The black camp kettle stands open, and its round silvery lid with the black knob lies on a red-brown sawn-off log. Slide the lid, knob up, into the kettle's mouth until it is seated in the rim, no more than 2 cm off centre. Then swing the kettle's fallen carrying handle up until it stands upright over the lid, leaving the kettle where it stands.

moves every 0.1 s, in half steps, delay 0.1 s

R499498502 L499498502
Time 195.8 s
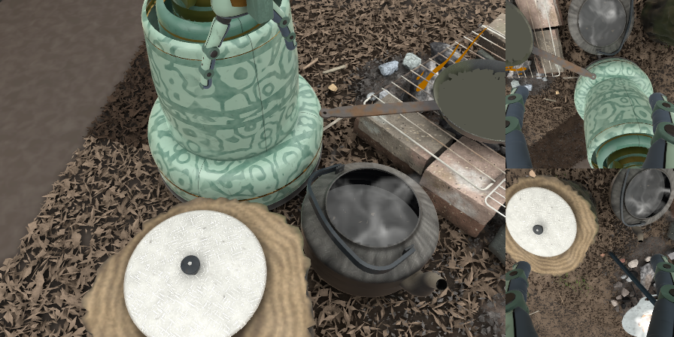C555 R493569331500600500587500550083t500451596i500549597e431536330 L554573376500600500413500450083t500550596i500451597e587540429

R499504502e509534492 L499504502e502530492
R500512500e521582484 L498512499e504574477
R500518500e530606485 L498518499e502596469
R499512502e529590489 L499512502e495586472
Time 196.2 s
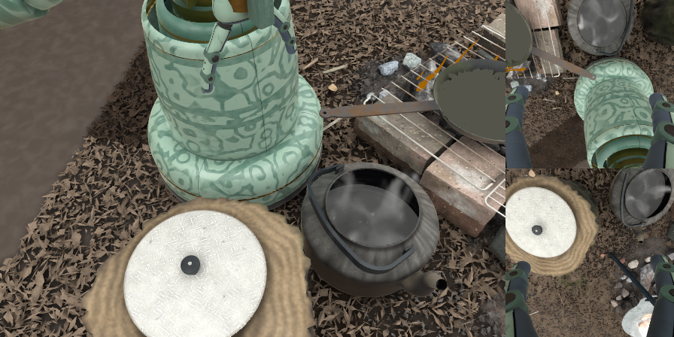C555 R493571331500600500587500550083t500450596i500549597e432544328 L554575376500600500413500450083t500550596i500451597e588547427

Re520550498 L500502504e495552481
Le496520491
L499496502
R497498501
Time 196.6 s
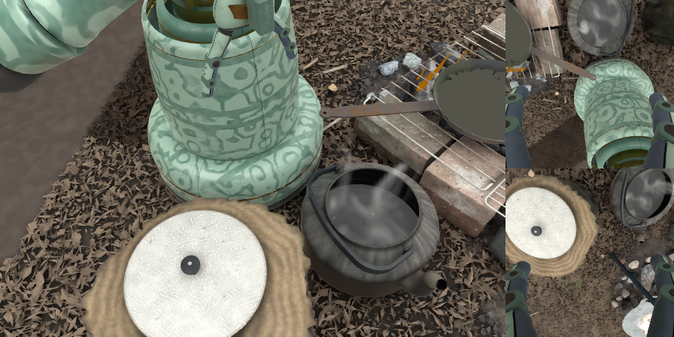C555 R493572331500600500587500550083t500450596i500549597e436556327 L554576376500600500413500450083t500550596i500451597e587559423

hold
R499498502
hold
hold
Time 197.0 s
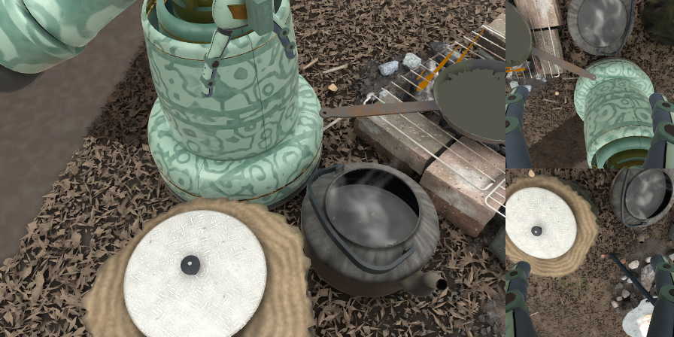C555 R493572331500600500587500550083t500450596i500549597e436556327 L554576376500600500413500450083t500550596i500451597e587559423

hold
hold
R496502500498500499500t500501500i500499500
R483514497495496497500t500509500i500488500
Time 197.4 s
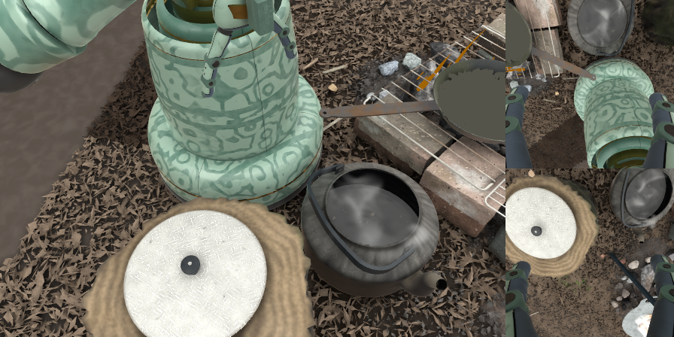C555 R493572331500600500587500550083t500451596i500549597e436556327 L554576376500600500413500450083t500550596i500451597e587559423

R467532490491494492500t500512500e446510513
R447552483485490487500t500511499i500490499
R436566479481488485500t500508499i500490499
R430574478479486484500t500506500i500489500
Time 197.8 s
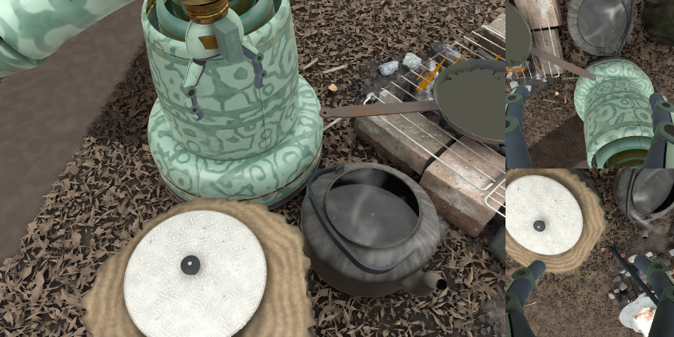C555 R485581328507599492584499554062t500463596i500536597e425558330 L554576376500600500413500450083t500550596i500451597e587558423

R429576475479486484500t500506500i500489500
R431576472479486484500t500505500i500495500
R436578470482486483500t500506500i500496500
R446582466480486482500i500499500
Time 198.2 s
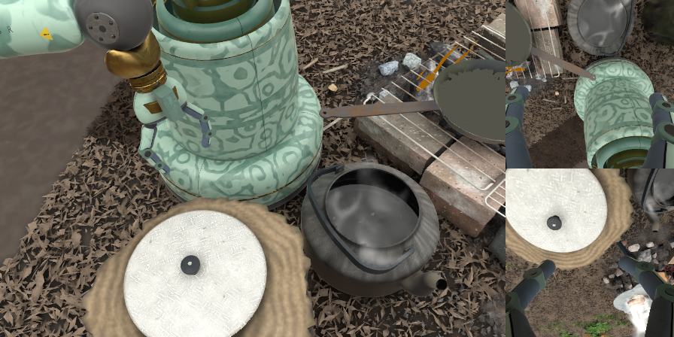C555 R469599321522595478577497564044t500471596i500526597e399558347 L554576376500600500413500450083t500550596i500451597e587558423

R453584461476486482500t500507500i500481496
R465582457476484482500t500502500i500498500
R478576457477484480500t500513498i500485496
R492560465482488483500t500501500i500507501
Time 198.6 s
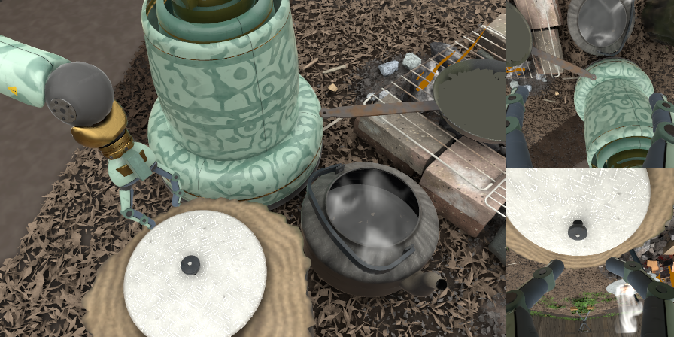C555 R462615313535588467570499572030t500476596i500517596e393555353 L554576376500600500413500450083t500550596i500451597e587559423

R501542475486492488500t500498500i500507501
R504520486
hold
hold
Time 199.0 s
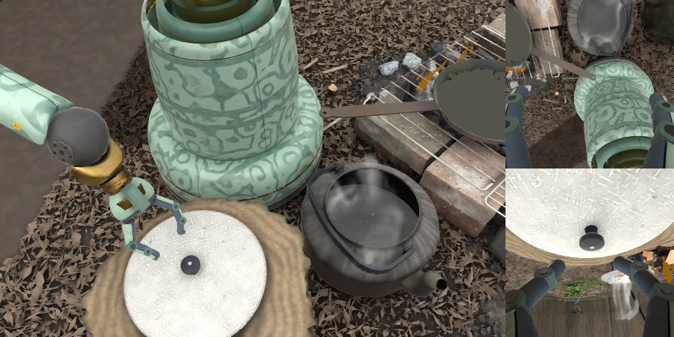C555 R462623308543582462566500575036t500476596i500523597e394558353 L554576376500600500413500450083t500550596i500451597e587559423

hold
hold
hold
hold
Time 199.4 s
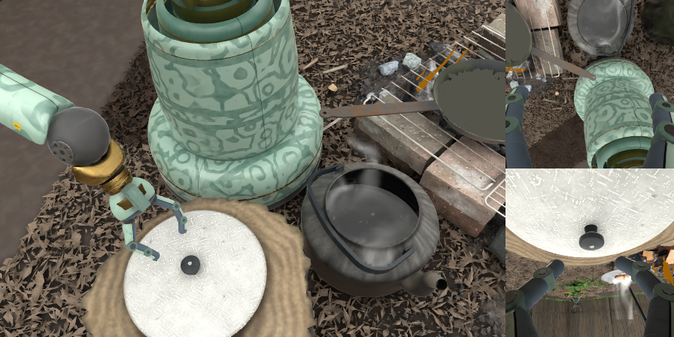C555 R462623308543582462566500575037t500476596i500523597e394558353 L554576376500600500413500450083t500550596i500451597e587559423

R501496503
hold
hold
hold
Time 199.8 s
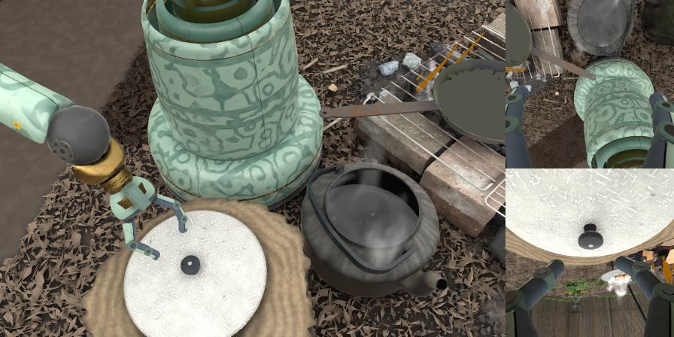C555 R462622308543582462566500575037t500476596i500523597e394558353 L554576376500600500413500450083t500550596i500451597e587559423

R510512494
R519526488
R522532485
R520528486
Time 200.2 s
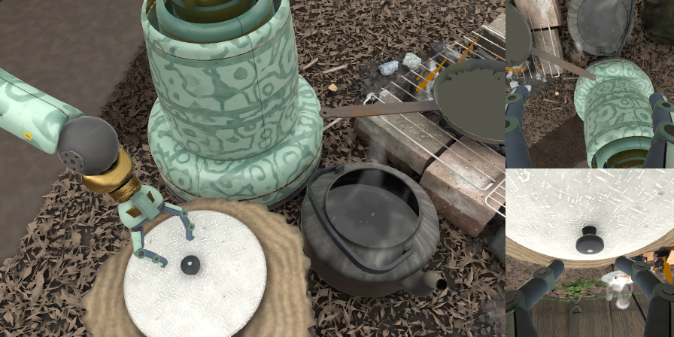C555 R464626306543582462566500575037t500476596i500523597e396561351 L554576376500600500413500450083t500550596i500451597e587559423

R516524488
R511520493
R506510497
hold
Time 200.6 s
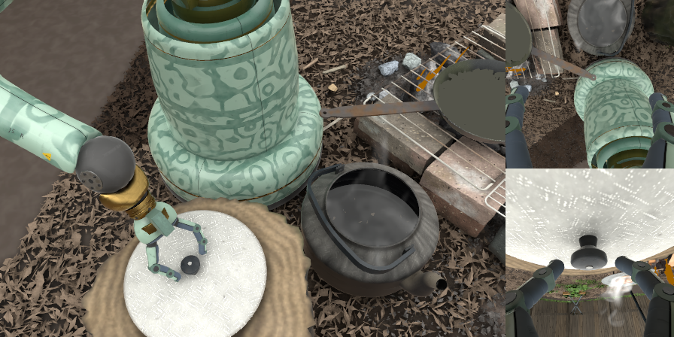C555 R467631304543582462566500575037t500476596i500523597e400567348 L554576376500600500413500450083t500550596i500451597e587559423

hold
Rt500505500i500495500
hold
Ri500495500
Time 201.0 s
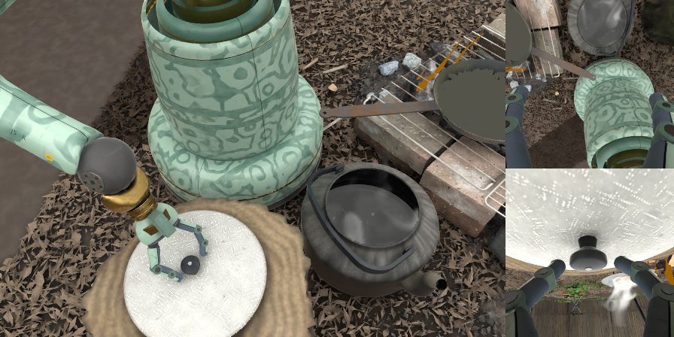C555 R468631304543582462566500575030t500479596i500521597e400567348 L554576376500600500413500450083t500550596i500451597e587558423

Rt500504500i500495500
Rt500504500i500495500
Rt500504500i500495500
Rt500499500i500497500
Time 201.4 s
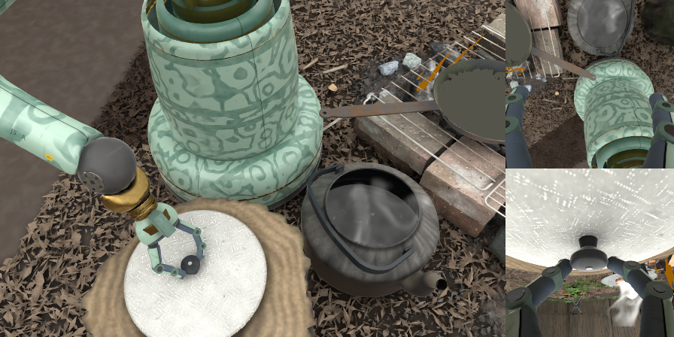C555 R467631304543582462566500575023t500483596i500517597e400567348 L554576376500600500413500450083t500550596i500451597e587559423

Rt500504499i500493498
Rt500509497i500487495
Rt500512496i500485494
Rt500512496i500485494
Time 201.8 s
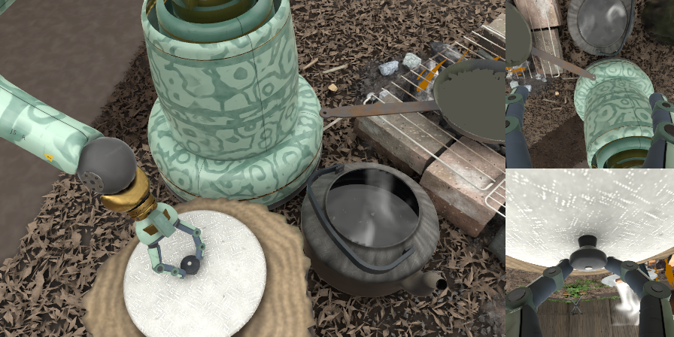C555 R467631304543582462566500575020t500484596i500515596e400567348 L554576376500600500413500450083t500550596i500451597e587559423

R499490502i500485494
R499480502i500484494
R500468500
R501462503i500483493
